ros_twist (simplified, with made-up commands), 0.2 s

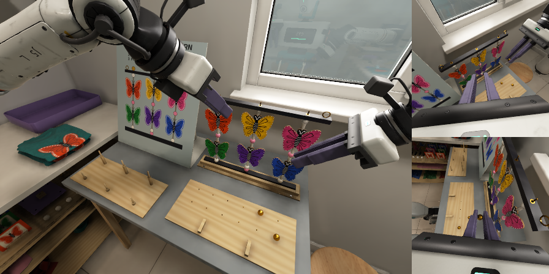R 509 -124 953, 21 58 -79, 94 -33 0, 16. L 496 80 1072, 56 -41 -72, -59 -80 0, 23. Base. Camera 154 23 1253, 77 21 -60, 26 -96 0

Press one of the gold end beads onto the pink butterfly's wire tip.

right_twist: {linear: {x: 0.075, y: -0.004, z: 0.204}, angular: {x: 0.01, y: -0.01, z: 0.16}}
right_gripper: {position: 0.000}
left_twist: {linear: {x: 0.000, y: 0.000, z: 0.000}, angular: {x: 0.00, y: 0.00, z: 0.00}}
left_gripper: {position: 0.023}
cmd_vel: {linear: {x: 0.000, y: 0.000}, angular: {z: 0.00}}
